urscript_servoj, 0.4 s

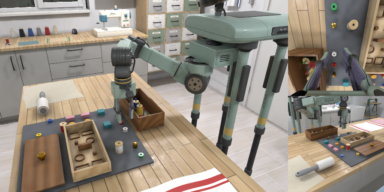R joints 47 112 -74 110 -64 97 -22, 640 97 106, -1 0 -100, 100 0 -1, 40. Torso joints 617. Base. Camera 871 841 585, -35 -82 -45, -92 39 0
servoj([0.8184, 1.9475, -1.2947, 1.9213, -1.1151, 1.6904, -0.3920])
rq_move(170)
set_torso([0.617])
set_base([0.000, 0.000, 0.0000])

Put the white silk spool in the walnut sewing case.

servoj([0.5450, 1.9528, -1.4152, 1.6898, -1.1731, 1.6699, -0.3791])
